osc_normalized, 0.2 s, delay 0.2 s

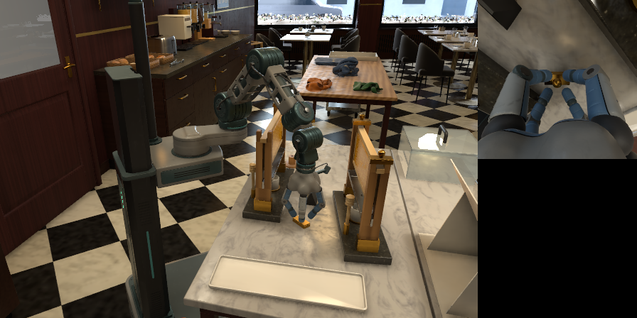R 293 -424 41, 0 0 -100, -60 -80 0, 33, tips 0 -26 157, 27 0 157, 0 26 157, -27 0 158. Base. Camera -338 -1296 712, 38 83 -41, 91 -42 -1

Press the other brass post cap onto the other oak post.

[0.000, 0.000, 0.000, 0.000, 0.000, 0.000, 0.59, 0.000, 0.000, 0.000, 0.000, 0.000, 0.000, 0.000, 0.000, 0.000, 0.000, 0.000, 0.000, 0.000, 0.000, 0.000]
